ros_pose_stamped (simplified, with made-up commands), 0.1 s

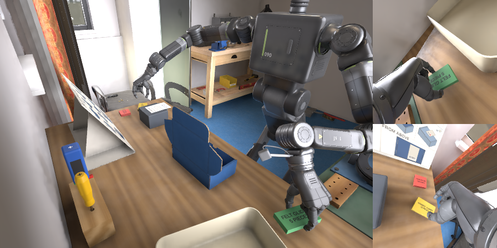R 466 -548 79, 0 0 -100, 86 -51 0, 26, tips 15 19 124, 15 75 125, 6 44 74, -10 41 66, -22 39 59. L 443 398 48, 0 0 -100, -30 -95 0, 32, tips 15 -13 124, 15 -77 125, 7 -44 65, -10 -41 58, -21 -40 53. Base. Camera 897 515 553, -50 -70 -51, -82 58 0
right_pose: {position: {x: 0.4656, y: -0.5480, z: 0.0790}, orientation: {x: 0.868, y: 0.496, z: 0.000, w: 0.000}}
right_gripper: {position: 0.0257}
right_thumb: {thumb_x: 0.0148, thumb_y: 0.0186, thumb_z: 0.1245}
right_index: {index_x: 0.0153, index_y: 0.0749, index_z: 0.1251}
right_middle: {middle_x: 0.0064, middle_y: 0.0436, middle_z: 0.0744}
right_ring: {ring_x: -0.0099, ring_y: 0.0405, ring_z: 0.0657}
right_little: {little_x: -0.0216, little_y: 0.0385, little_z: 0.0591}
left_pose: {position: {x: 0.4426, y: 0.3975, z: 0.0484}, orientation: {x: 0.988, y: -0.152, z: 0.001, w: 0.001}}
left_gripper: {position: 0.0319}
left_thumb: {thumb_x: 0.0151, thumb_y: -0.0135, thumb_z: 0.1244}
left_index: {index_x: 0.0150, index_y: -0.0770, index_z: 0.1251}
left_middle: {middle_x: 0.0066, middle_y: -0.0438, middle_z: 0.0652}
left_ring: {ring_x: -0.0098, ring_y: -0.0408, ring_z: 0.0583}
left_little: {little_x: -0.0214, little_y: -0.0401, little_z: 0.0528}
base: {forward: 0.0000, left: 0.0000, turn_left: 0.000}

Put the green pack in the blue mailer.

right_pose: {position: {x: 0.4658, y: -0.5481, z: 0.0789}, orientation: {x: 0.868, y: 0.496, z: 0.000, w: 0.000}}
right_thumb: {thumb_x: 0.0148, thumb_y: 0.0180, thumb_z: 0.1239}
right_index: {index_x: 0.0149, index_y: 0.0751, index_z: 0.1250}
right_middle: {middle_x: 0.0064, middle_y: 0.0437, middle_z: 0.0751}
right_little: {little_x: -0.0213, little_y: 0.0385, little_z: 0.0589}
left_pose: {position: {x: 0.4432, y: 0.3974, z: 0.0734}, orientation: {x: 0.988, y: -0.152, z: 0.001, w: 0.001}}
left_gripper: {position: 0.0172}
left_thumb: {thumb_x: 0.0163, thumb_y: -0.0364, thumb_z: 0.1204}
left_index: {index_x: 0.0174, index_y: -0.0550, index_z: 0.1202}
left_middle: {middle_x: 0.0066, middle_y: -0.0448, middle_z: 0.0627}
left_ring: {ring_x: -0.0098, ring_y: -0.0414, ring_z: 0.0571}
left_little: {little_x: -0.0213, little_y: -0.0409, little_z: 0.0512}
